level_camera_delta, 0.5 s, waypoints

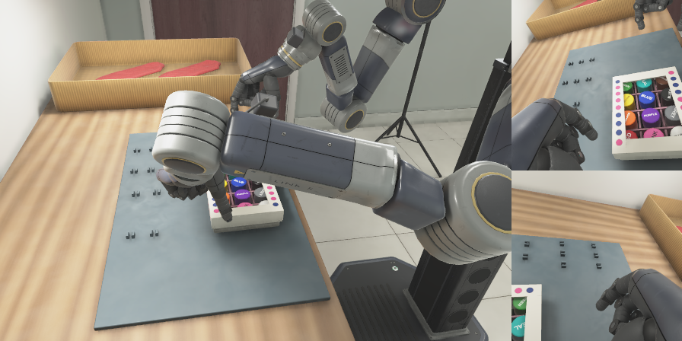R 4 389 752, -11 95 -30, -94 0 35, 43, tips 15 7 124, 15 86 125, 6 44 74, -10 40 66, -21 39 60. L -56 390 476, 25 95 16, 55 -1 -84, 42, tips 15 -8 125, 15 -86 125, 6 -43 74, -10 -40 66, -22 -39 59. Base. Camera 513, 1 57 82, 100 -3 0

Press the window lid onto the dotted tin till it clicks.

done
